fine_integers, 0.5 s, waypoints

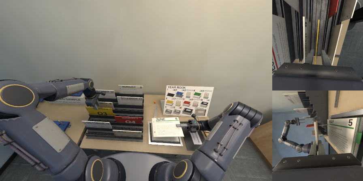R 369 -294 922, 0 99 -16, 0 -16 -99, 5. L 444 321 1025, 0 0 -100, -100 0 0, 26. Base. Camera 55 4 1595, 71 4 -70, 5 -100 0
36932,-29409,92208,-17337,-35,21,462,44394,32131,102480,-22178,22247,-18,2562,0,0,0

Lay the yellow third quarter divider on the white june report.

37011,-29408,91047,-17314,-22,49,0,44469,32104,100535,-22176,22242,-15,2562,-2,-3,1
